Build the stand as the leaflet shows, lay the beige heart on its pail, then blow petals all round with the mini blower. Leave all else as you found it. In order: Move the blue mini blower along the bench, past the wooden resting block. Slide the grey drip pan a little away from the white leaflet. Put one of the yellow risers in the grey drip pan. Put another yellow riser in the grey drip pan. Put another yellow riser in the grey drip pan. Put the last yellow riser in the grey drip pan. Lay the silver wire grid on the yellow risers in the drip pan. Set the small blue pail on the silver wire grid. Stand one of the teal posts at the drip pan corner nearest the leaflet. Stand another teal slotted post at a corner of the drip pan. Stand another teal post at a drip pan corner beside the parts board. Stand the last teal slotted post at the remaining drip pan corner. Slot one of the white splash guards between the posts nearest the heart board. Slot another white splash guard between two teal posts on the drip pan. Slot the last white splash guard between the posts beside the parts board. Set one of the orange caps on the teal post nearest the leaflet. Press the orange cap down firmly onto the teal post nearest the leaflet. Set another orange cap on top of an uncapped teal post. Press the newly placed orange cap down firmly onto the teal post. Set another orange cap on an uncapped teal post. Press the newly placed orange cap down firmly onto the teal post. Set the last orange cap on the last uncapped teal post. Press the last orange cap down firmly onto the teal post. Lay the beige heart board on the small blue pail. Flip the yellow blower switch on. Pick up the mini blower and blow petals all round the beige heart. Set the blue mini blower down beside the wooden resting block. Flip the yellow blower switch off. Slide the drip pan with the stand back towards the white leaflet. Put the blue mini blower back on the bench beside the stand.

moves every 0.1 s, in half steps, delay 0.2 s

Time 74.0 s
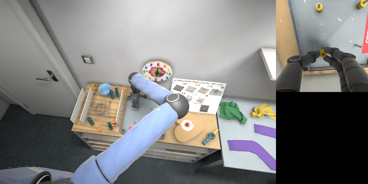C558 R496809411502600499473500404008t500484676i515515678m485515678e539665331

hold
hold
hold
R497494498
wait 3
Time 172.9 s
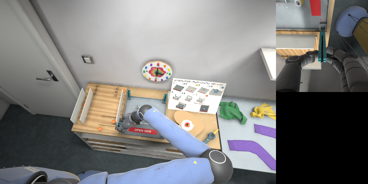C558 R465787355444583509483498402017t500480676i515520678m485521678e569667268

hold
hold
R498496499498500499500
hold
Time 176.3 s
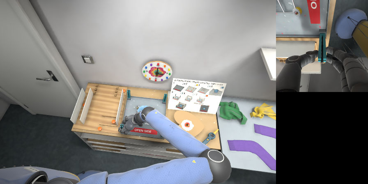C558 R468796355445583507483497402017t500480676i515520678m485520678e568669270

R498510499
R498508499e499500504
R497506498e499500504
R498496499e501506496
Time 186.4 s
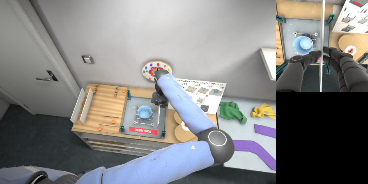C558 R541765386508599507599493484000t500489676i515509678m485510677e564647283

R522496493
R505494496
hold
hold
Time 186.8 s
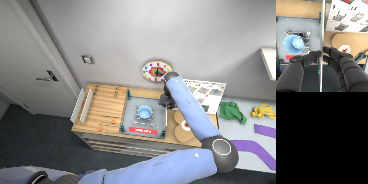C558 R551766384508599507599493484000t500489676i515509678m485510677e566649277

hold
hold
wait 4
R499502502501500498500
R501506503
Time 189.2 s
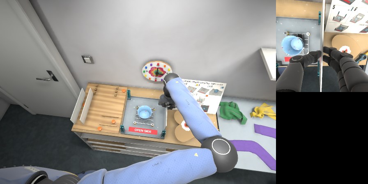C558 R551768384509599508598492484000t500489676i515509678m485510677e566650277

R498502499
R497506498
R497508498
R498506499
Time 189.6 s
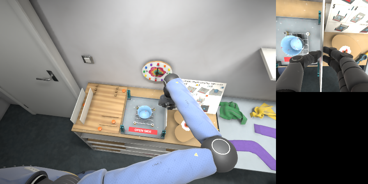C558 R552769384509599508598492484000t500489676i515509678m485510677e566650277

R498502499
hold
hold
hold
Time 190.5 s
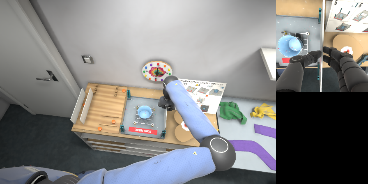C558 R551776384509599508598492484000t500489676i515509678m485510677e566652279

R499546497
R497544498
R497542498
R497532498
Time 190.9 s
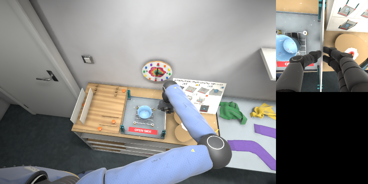C558 R552788384509599508598492484000t500489676i515509678m485510677e566657281

R497520498
R497506498
hold
R498496496
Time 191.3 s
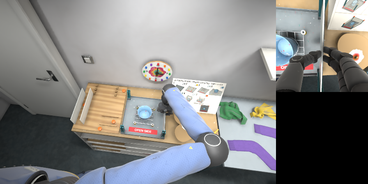C558 R552796384509599508598492484000t500489676i515509678m485510677e565660283

hold
Rt500520490i500484493m500484493
Rt500507497i500494498m500494498
Rt500499500i500501500m500501500
Rt500498500i500502500m500502500
Rt500497500i500503500m500503500
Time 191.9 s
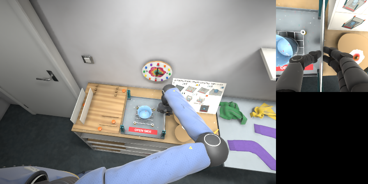C558 R552796384509599508598492484000t500488676i515509678m485510678e565660283

Rt500497500i500504500m500504500
Rt500495500i500506500m500505500
hold
R497496501
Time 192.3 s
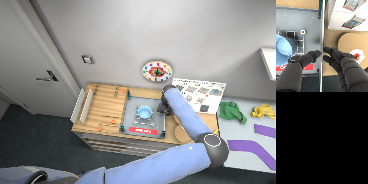C558 R552796384509599508598492484007t500484676i515513678m485514678e565660283

hold
Rm500501500
hold
hold
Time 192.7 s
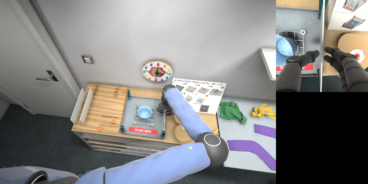C558 R552796384509599508598492484013t500481676i515517678m485517678e565660283

R498470499
R494446498t500499500i500501500m500501500
R473434501e499478497
R445436506
R409458515
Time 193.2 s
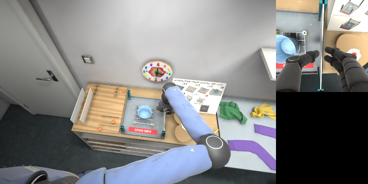C558 R551789384509599509598492484014t500481676i515518678m485518678e566659281

R381486517
R370498519e475488571
R370496519499498502500
R368494518
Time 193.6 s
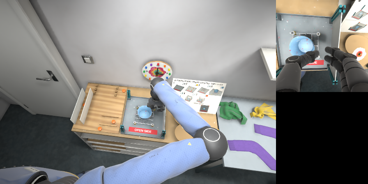C558 R530782387510599509598492484015t500480676i515518678m485518678e563655288

R370496515
R368498515e458496585
R370496519e449490591
R370496519499498502500
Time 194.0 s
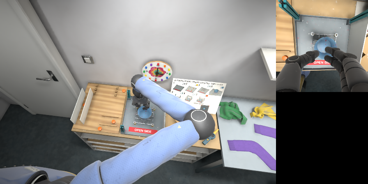C558 R501782391509599508599492485015t500480676i515518678m485518678e556653305

R368496518
R371496518e439502584
R371496518e430500587
R369496516e422504587
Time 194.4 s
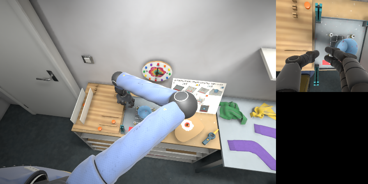C558 R473782396509599508599492486015t500480676i515518678m485518678e543651326

R368496518e421506582
R370496519501498503500e418506577
R371498518e413506573
R371496518
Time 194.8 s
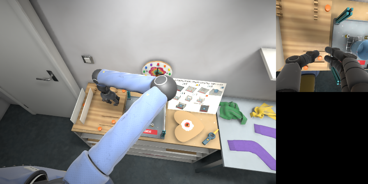C558 R444781400509599508599493486015t500480676i515518678m485518678e525651346

R369496516
R371496518500498500500
R368496518e396510559
R377496517e403508549
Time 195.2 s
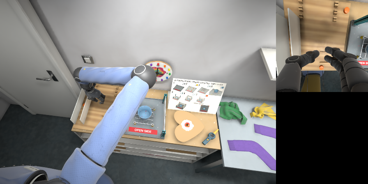C558 R416781404508599508599493486015t500480676i515518678m485518678e503652362

R386498513e411510540
R423508510e437516527
R459514506e472516512
R486510500e492514504
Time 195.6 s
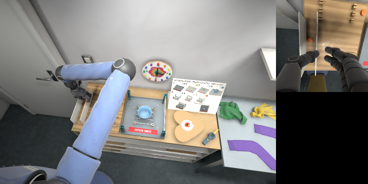C558 R390782408508599507599493487015t500480676i515518678m485518678e480654374

Re503508499
hold
hold
hold
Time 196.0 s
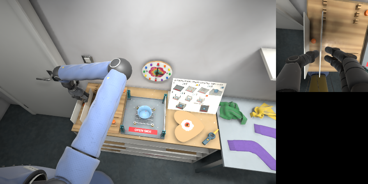C558 R387784408508599508599493487015t500480676i515518678m485518678e475655376

hold
hold
hold
hold
hold
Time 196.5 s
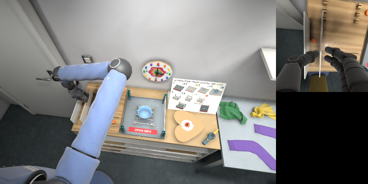C558 R387784408508599508599493487015t500480676i515518678m485518678e475655376

R498500499
hold
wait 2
R497512501
R498528503501498503500
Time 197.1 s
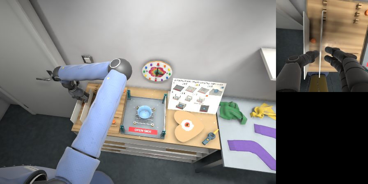C558 R387784408508599508599493487015t500480676i515518678m485518678e475656376

R499538504
R499540504e495526504
R499542502
R497540498t500504500i500495500m500496500
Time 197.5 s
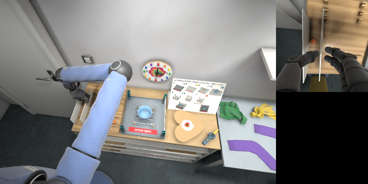C558 R387790409506599508599494488015t500480676i515518678m485518678e475660376

R498540496i500494500m500495500
R498528499t500504500i500494500m500495500
R498514499t500504500i500494499m500495500
Rt500504500i500494499m500495500
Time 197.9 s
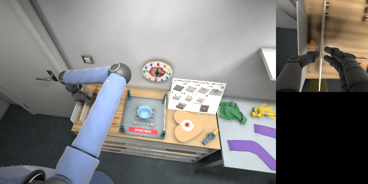C558 R387798409507600507599494488011t500482676i515516678m485517678e473665376

Rt500504500i500495500m500495500
Rt500501500i500499500m500498500
Rt500510495i500492496m500493496
Rt500520490i500485492m500486493
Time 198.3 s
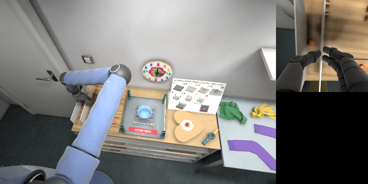C558 R387801410506599508599495488001t500486677i515510679m485510678e473667376

Rt500527485i500479489m500480490
hold
R497492498m500480490
R497470498
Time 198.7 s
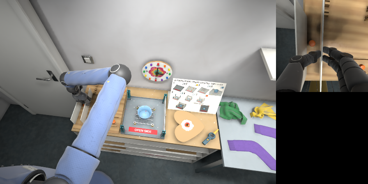C558 R387801410506599508599495488000t500488676i515508677m485509677e473667376

R498442499
R498408499
R504386498500502500500
R519386501500508500500e527428485
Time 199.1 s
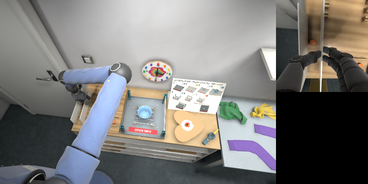C558 R387795410506599508599495488000t500489676i515508677m485509677e474663376

R541402504498516499500e536430479
R568430508498524499500e538420473
R591450512498532499500e543410466
R612468517500540500500e563438458
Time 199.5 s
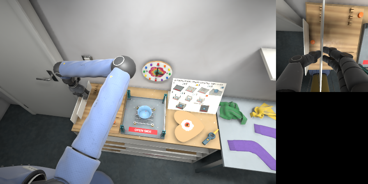C558 R392772410506599508598495482000t500489676i515508677m485509677e481647373

R624480518500546500500e580480455
R632486516498548499500e589504452
R630486517500546500500e582506452
R627486517500546500500e575506452
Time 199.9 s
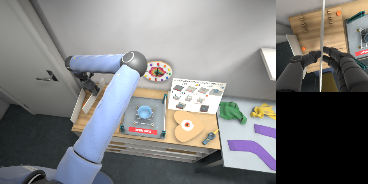C558 R412765413508599506591495458000t500489676i515508677m485509677e495634364

R625486516501546498500e569508453
R628486516501546498500e564510454
R628486516498546499500e558510455
R628486516498546499500e551510458
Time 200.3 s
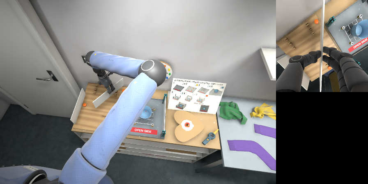C558 R445763418509600502567496426000t500489676i515508677m485509677e513634352

R630486517501546498500e548512458
R627486517501546498500e543514462
R627484517501546498500e534510468
R630484517501546498500
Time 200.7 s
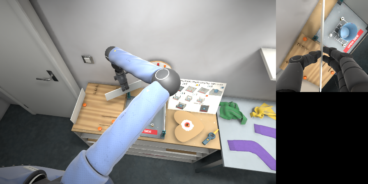C558 R471761422509600499541495409000t500489676i515508677m485509677e526636342

R625488516501544498500
R609502515501538498500
R588516510499532497500
R548530504499518497500
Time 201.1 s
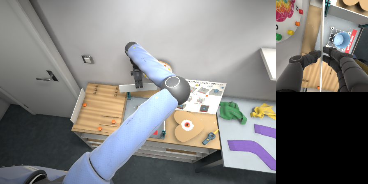C558 R503758427507600496502496400000t500489676i515508677m485509677e534638334

R513534502501506498500
R498522499
hold
hold
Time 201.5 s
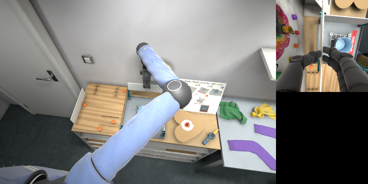C558 R517764429506600494486495401000t500489676i515508677m485509677e536643334

R495496497501500498500
hold
hold
hold
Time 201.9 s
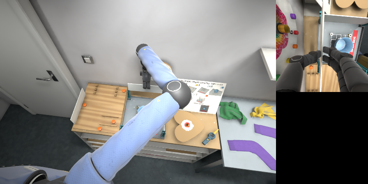C558 R516765428507600494486496401000t500489676i515508677m485509677e536644334

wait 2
R497494498
R496494499
Re493496507
hold
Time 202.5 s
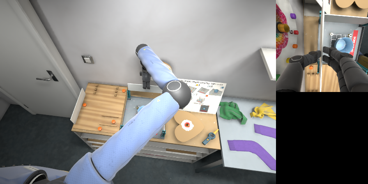C558 R516765428507600495486496401000t500489676i515508677m485509677e536644334

hold
R501502498497502501500
R503506499494504501500
R500510500496502499500
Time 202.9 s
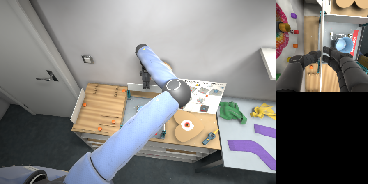C558 R516765429507600495486496401000t500489676i515508677m485509677e535642334

R497510501
R498504499
hold
hold
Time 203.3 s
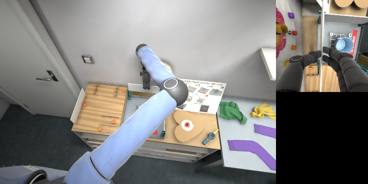C558 R517768429507599492485493401000t500489676i515508677m485509677e533644337

Ri500479489
hold
hold
hold
hold
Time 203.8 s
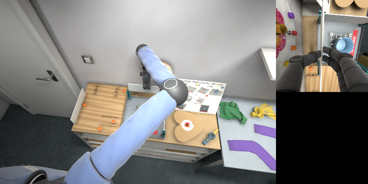C558 R517768429507599492485493401000t500489676i515508677m485509677e533644337

hold
R498494496498500499500
R498494496498502499500
R497494498499502497500
hold
R497498498
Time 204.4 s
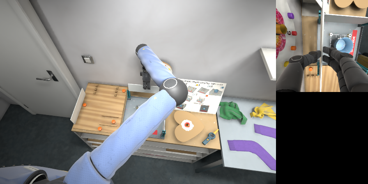C558 R517768429507599491484492402000t500489676i515508677m485509677e533644337

R498502496
R498506496
R498508499
R498508499
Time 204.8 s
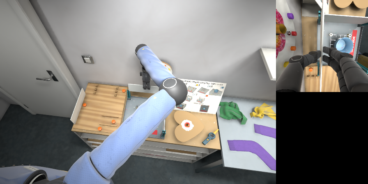C558 R517769429508599491484492402000t500489676i515508677m485509677e533644337

hold
R497498498
hold
hold
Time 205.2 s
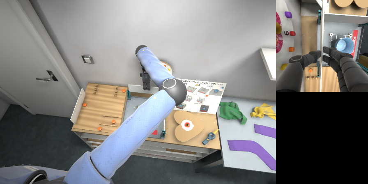C558 R517771429508599491484492402000t500489676i515508677m485509677e533646338

R497516498
R497536498
R498548499
R498548499
R498548496
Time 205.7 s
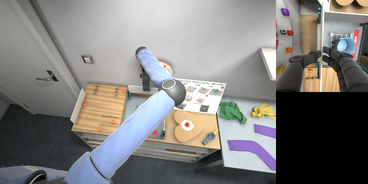C558 R517775429508599491484492402000t500489676i515508677m485509677e532648338

R498548496
R498546496
R498542499
R498532499
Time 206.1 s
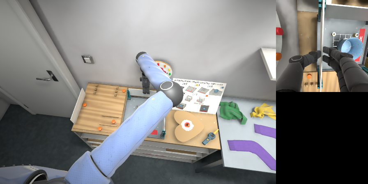C558 R517787429508599490484492402000t500489676i515508677m485509677e531655340

R497520498
R497508498
hold
hold
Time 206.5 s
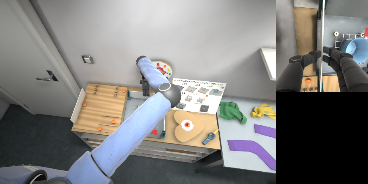C558 R517795429508599491484492402000t500489676i515508677m485509677e530660342

Rt500519490i500484492m500485493
Rt500507497i500494498m500495498
Rt500499500i500501500m500501500
Rt500498500i500502500m500502500
Rt500497500i500503500m500503500
